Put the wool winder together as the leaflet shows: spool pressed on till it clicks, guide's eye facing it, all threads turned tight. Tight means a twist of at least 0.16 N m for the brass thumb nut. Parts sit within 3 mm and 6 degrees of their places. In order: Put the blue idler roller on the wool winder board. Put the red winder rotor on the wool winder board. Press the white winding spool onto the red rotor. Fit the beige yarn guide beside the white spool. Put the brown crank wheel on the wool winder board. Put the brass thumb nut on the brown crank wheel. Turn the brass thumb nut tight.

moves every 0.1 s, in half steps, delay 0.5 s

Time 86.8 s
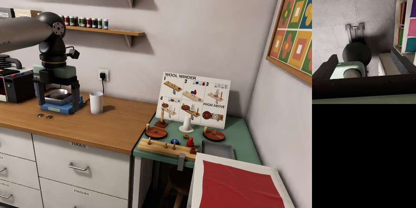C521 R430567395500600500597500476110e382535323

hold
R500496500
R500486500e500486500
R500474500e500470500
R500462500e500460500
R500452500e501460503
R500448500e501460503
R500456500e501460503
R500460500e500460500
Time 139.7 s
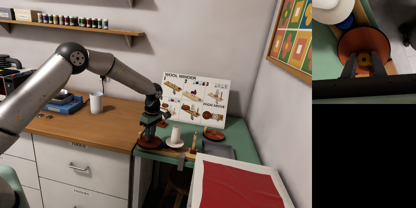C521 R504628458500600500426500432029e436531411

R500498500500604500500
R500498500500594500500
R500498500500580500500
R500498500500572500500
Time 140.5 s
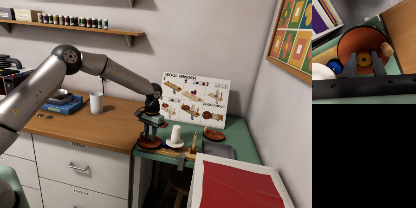C521 R504628458500600500429500570029e428535421

R500498500500500500511
hold
hold
hold
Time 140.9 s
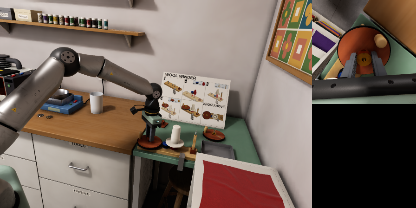C521 R504628458500600500454500589029e426537424

R500500500500492500500
R500500500500456500500
R500500500500418500500
R501500498500400500500
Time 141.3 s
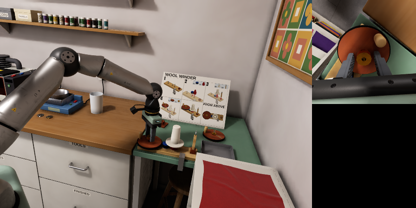C521 R504627458500600500454500589040e426537424

R500500500500396500500
R500500500500398500500
R500500500500398500500
R500500500500398500500
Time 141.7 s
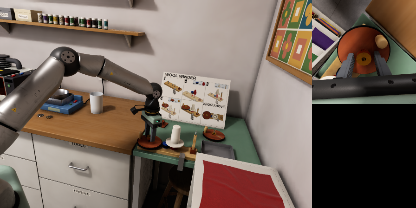C521 R504627458500600500435500576040e427536422

R500500500500398500500
R500500500500398500500
R500498500500398500500
R500500500500398500500
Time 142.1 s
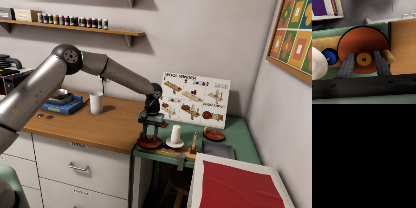C521 R504628458500600500400500498040e431533417

R500500500500396500500
R500500500500396500500
R500500500500398500500
R500500500500398500500
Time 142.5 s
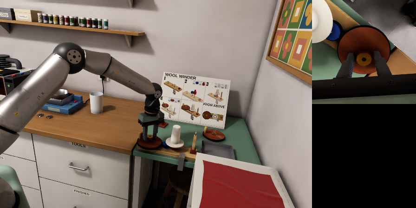C521 R504628458500600500424500435040e435531412

R500500500500398500500
R500500500500398500500
R500500500500398500500
R500500500500398500500
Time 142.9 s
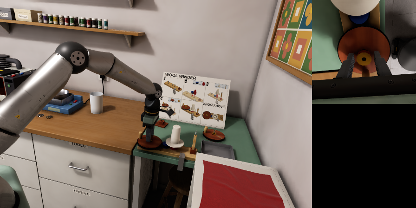C521 R504628458500600500503500400040e439530407

R500500500498398499500
R500500500500398500500
R500500500500398500500
R501500498500398500500
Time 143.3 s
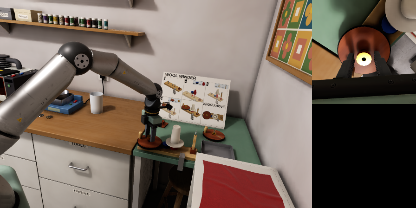C521 R504628458500600500566500425040e444530402

R500500500500396500500
R500500500500398500500
R500500500500398500500
R500500500500398500500
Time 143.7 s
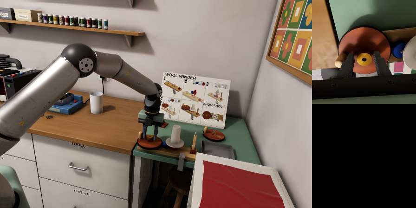C521 R504628458500600500600500494040e448530398

R500500500500398500500
R500500500500398500500
R500500500500398500500
R500500500500398500500
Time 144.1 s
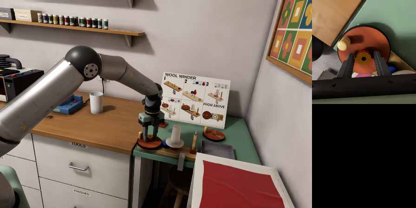C521 R504627458500600500575500566040e452532393

R500500500500398500500
R500502500500398500500
R500500500500404500500
R500500500500440500500
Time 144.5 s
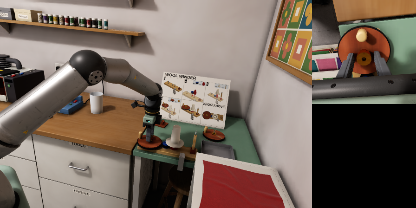C521 R504627458500600500496500600040e457534389

hold
hold
R500498500502500501460
hold
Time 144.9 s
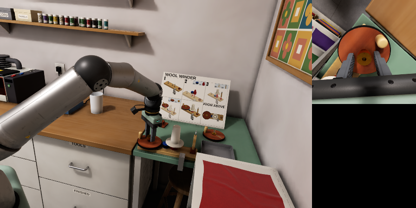C521 R504628458500600500434500575040e461537385

R500500500
hold
R500500500500508500500
R500500500500544500500
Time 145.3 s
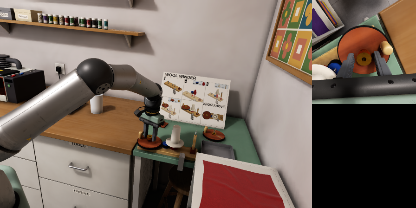C521 R504628458500600500422500562040e462537384

R500500500500582500500
R500500500500600500500
R500500500500602500500
R500500500500602500500
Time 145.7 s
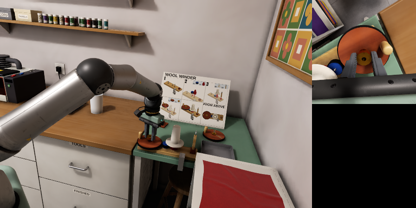C521 R504627458500600500422500563029e461537384

R500500500500604500500
R500500500500604500500
R500500500500602500500
R500500500500602500500
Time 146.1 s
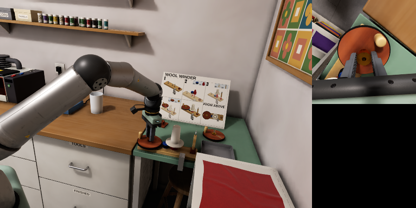C521 R504627458500600500482500598029e457534388

R500500500500602500500
R500500500500602500500
R500500500500602500500
R500500500500602500500
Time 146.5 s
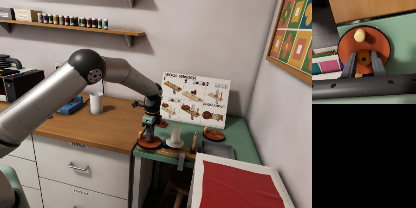C521 R504628458500600500550500587029e453532393

R500500500500602500500
R500500500500602500500
R500500500500604500500
R500500500500604500500
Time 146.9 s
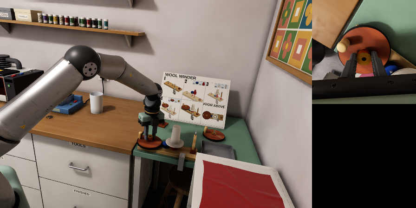C521 R504628458500600500596500526029e448531397

R500500500500602500500
R500500500500602500500
R500500500500602500500
R500500500500602500500
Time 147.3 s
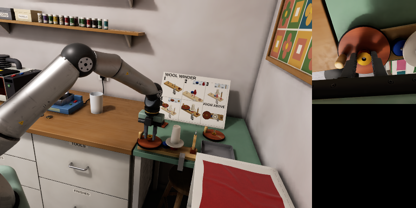C521 R504628458500600500587500450029e444530402

R500500500500602500500
R500500500500602500500
R500500500500604500500
R500500500500604500500
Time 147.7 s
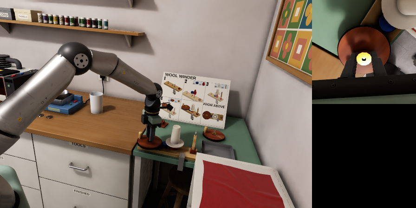C521 R504628458500600500525500403029e440530407

R500500500500602500500
R500500500500602500500
R500498500500602500500
R500498500500602500500
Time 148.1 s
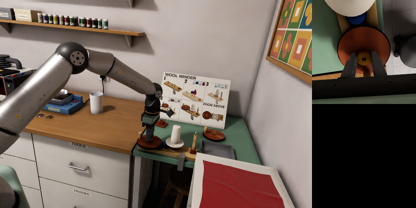C521 R504628458500600500450500414029e436531411

R500498500500602500500
R500498500500604500500
R500498500500602500500
R500498500500602500500
